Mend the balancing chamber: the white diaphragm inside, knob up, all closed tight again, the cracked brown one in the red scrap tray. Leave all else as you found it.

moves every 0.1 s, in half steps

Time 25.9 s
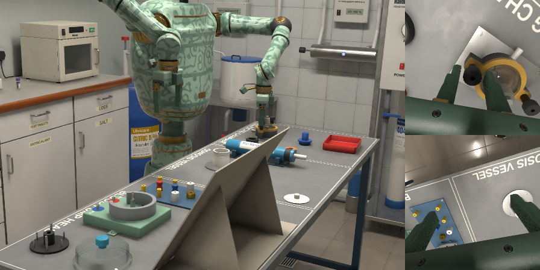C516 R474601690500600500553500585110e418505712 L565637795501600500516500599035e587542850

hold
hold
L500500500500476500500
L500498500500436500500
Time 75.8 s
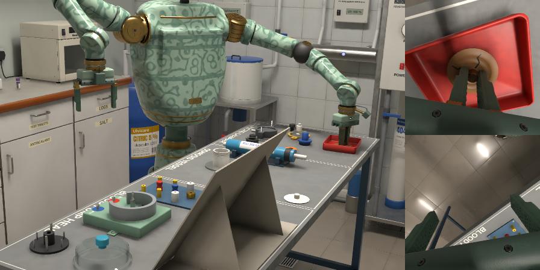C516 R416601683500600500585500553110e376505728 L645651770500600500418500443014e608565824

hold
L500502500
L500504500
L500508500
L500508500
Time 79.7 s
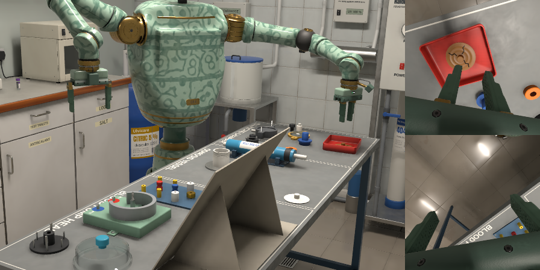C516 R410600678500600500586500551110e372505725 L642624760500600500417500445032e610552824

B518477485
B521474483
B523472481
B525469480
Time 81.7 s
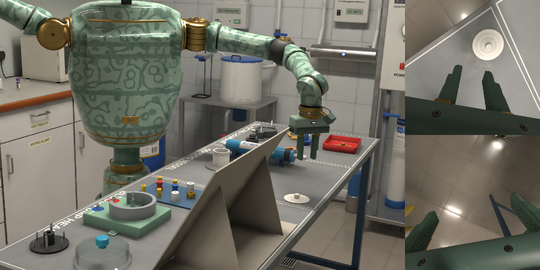C516 R333601626500600500598500522110e311505682 L579624633500600500404500473032e568552705

B514484489
B511487491
B508491494
B504495497
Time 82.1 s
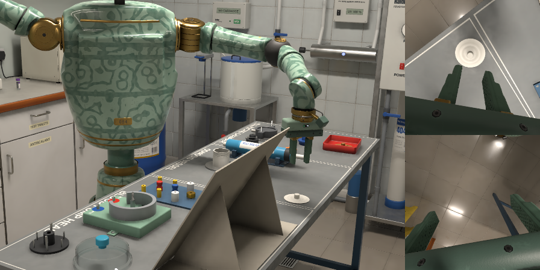C516 R327601623500600500598500520110e306505680 L573624625500600500403500475032e563552695

hold
hold
hold
hold
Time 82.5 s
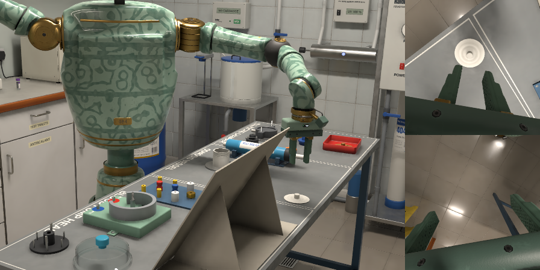C516 R327600624500600500598500520110e305505680 L573624625500600500403500475032e562552695

hold
L501518502
L505542504
L507578504
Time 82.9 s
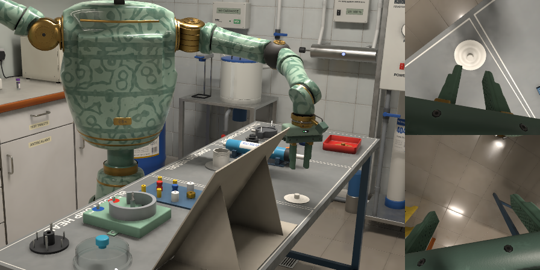C516 R327601624500600500598500520110e305505680 L574630625500600500403500475032e562554694

L505600504
L503588505
L501560502
L500528500
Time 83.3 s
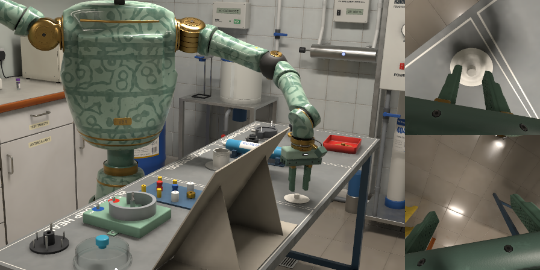C516 R327601624500600500598500520110e305505680 L574646626500600500403500475032e559562691

L500508500
hold
hold
L498506508
L496516513
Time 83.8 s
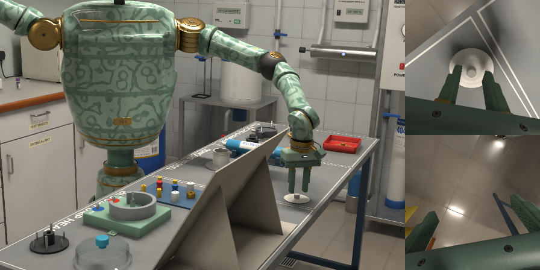C516 R327601624500600500598500520110e305505680 L574647627500600500403500475032e558563691

L497526510
L499530504
L500520500
hold
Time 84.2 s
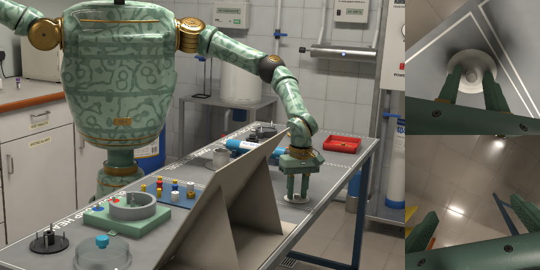C516 R327601624500600500598500520110e305505680 L574652627500600500403500475032e557566690

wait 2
L499500502
hold
L501500502
L501498502500500500477
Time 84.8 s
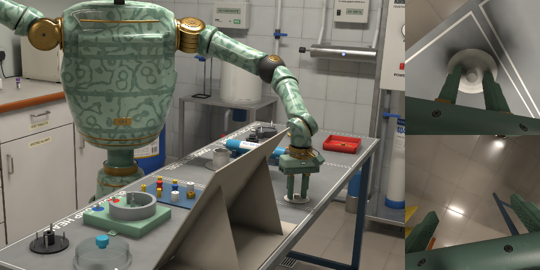C516 R327601624500600500598500520110e305505680 L574652627500600500403500475032e557566691

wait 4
L500500500500500500494
hold
hold
L499490502
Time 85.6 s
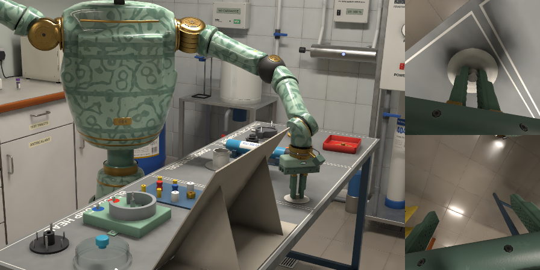C516 R327601624500600500598500520110e305505680 L574652627500600500403500475014e557566691

L499476502
L502444501
L500416500
L500396500
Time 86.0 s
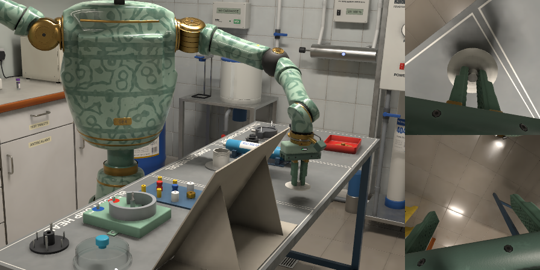C516 R327601624500600500598500520110e305505680 L574639628500600500403500475014e560560694

L500394500
L500418500
L500448500
L500474500
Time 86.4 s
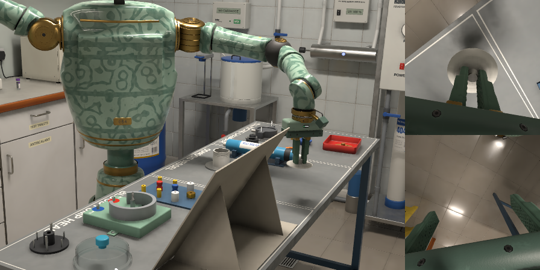C516 R327601624500600500598500520110e305505680 L574625628500600500403500475014e563553697

hold
hold
hold
B499501502
B497503509
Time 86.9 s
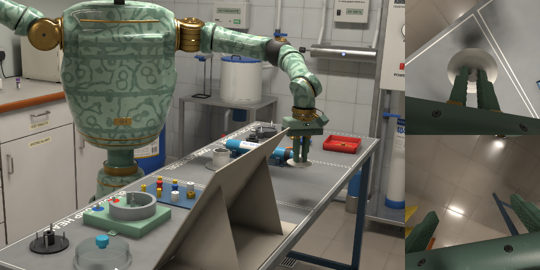C516 R327601623500600500598500520110e305505680 L574624628500600500403500475014e563552698

B494507519
B491511530
B488515540
B485519549
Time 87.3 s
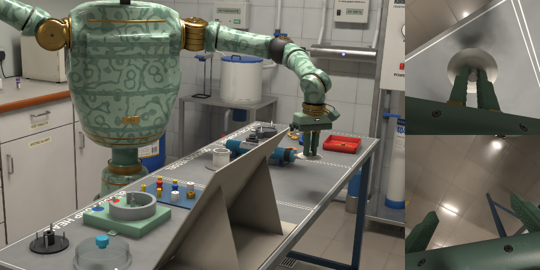C516 R342601619500600500596500529110e313505674 L587624648500600500406500465014e568552713

B483522557
B480524564
B478526571
B476528576
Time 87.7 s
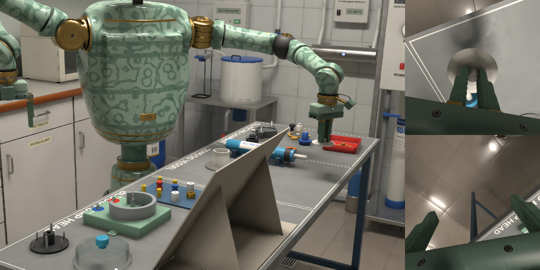C516 R367601616500600500590500545110e331505664 L604624684500600500413500451014e576552749

B474529580
B473530582
B473530583
B473530583
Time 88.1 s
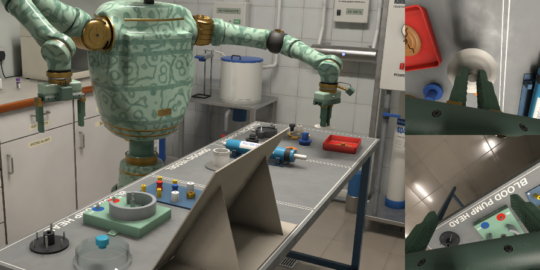C516 R408601619500600500575500567110e357505657 L618624748500600500429500429014e575552796

B474530582
B475529579
B476527575
B478525570
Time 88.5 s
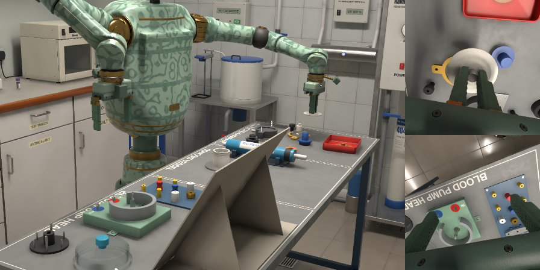C516 R441600630500600500558500582110e383505655 L617624803500600500447500415014e563552841

B480523564
B483521556
B486518547
B489515538
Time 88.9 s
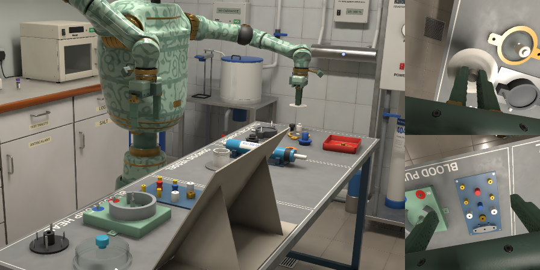C516 R462600642500600500544500590110e403505658 L609624840500600500461500408014e548552872

B491511528
L499498498 B494506517
hold
hold
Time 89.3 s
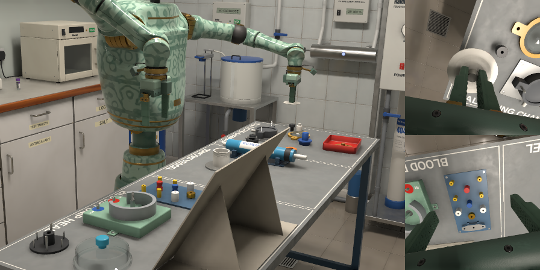C516 R467600646500600500540500592110e409505660 L605624850500600500465500406014e542552881

hold
hold
hold
hold
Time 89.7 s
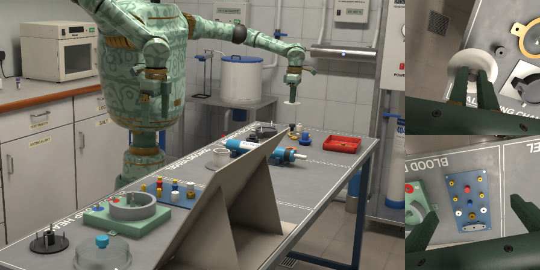C516 R467600645500600500540500592110e408505660 L605624849500600500465500406014e542552881

hold
hold
hold
L487502486500502500500
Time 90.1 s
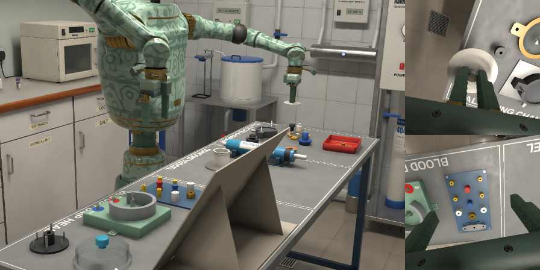C516 R467601645500600500540500592110e408505660 L605624849500600500465500406014e542552881

L473504465
L448508435500506500500
L428512410500508500500
L418514395500510500500
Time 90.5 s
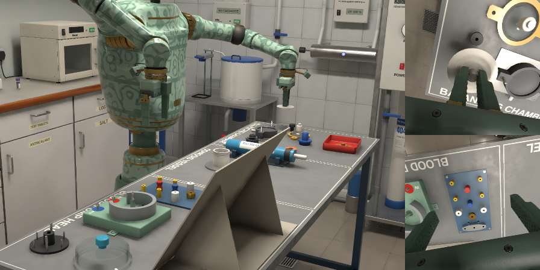C516 R467601645500600500540500592110e408505660 L594626834501600501461501408014e542553882

L414514389498510501500
L414518389498510501500
L416524394499510502500
L434542418499508502500
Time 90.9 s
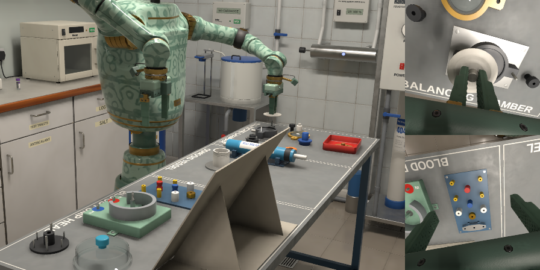C516 R467601645500600500540500592110e408505660 L577630812500600500454500411014e545557876

L455558447499508502500
L478560475
L494550492498502499500
L500528500
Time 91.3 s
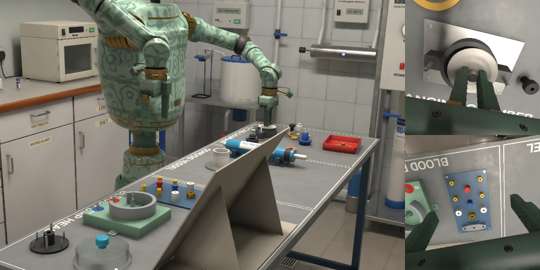C516 R467601645500600500540500592110e408505660 L573642807499600500452500412014e546564870

hold
hold
hold
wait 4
L500498506
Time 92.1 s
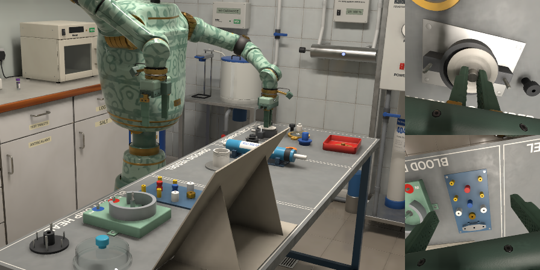C516 R467601645500600500540500592110e408505660 L573642807500600500452500412014e546564870

L499500512
L497500510
hold
hold
hold
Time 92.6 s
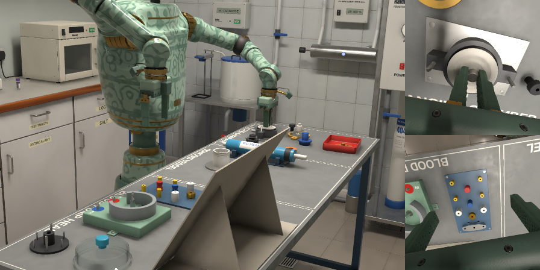C516 R467601645500600500540500592110e408505660 L573642808500600500452500412014e545564871

L499500502
L499504502501500498500
L499506502
L500508500
L500508500
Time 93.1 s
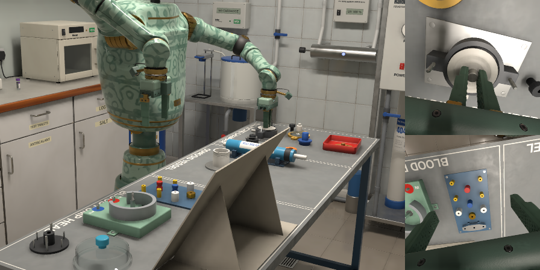C516 R467601645500600500540500592110e408505660 L573644809500600500452500412014e545564871

L498510499
L498508499
L500508500
L500498500
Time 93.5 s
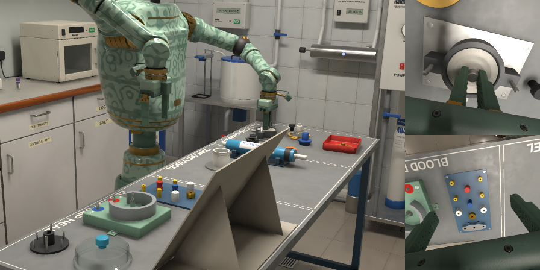C516 R467601645500600500540500592110e408505660 L573645808500600500452500412014e545565871

hold
hold
hold
hold
hold
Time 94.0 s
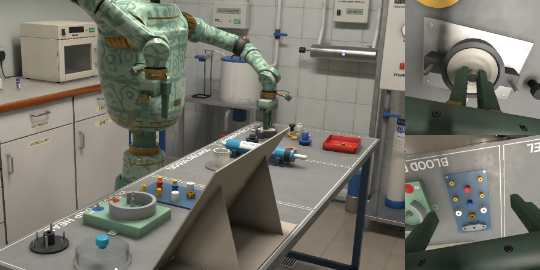C516 R467601645500600500540500592110e408505660 L573645808501600500452500412014e545565871

L500500500500500500518
hold
hold
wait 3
L500490500
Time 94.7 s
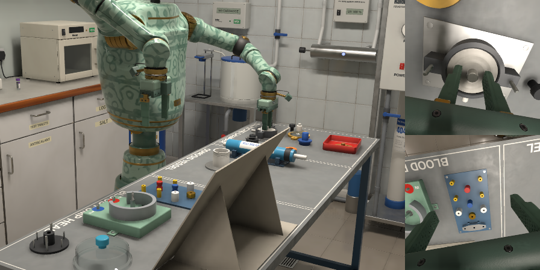C516 R467601645500600500540500592110e408505660 L573645808501600500452500412032e545565871

L500480500501500502500
L500466500
L504456501500500500512
L525454501
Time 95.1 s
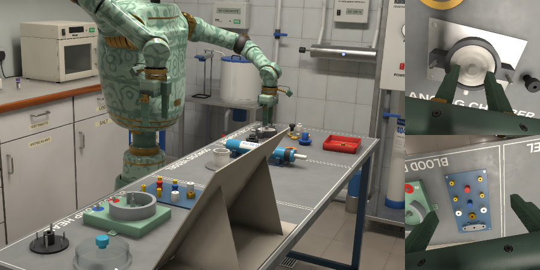C516 R467601645500600500540500592110e408505660 L573639808500600500452500412044e546562872

L551462502
L587478502
L613492504
L622500504500498500500
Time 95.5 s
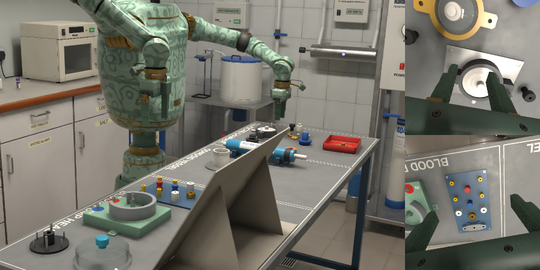C516 R467601645500600500540500592110e408505660 L586634809499600500452500412044e549560866

L613504504
L582510503
L549514502
L522510502
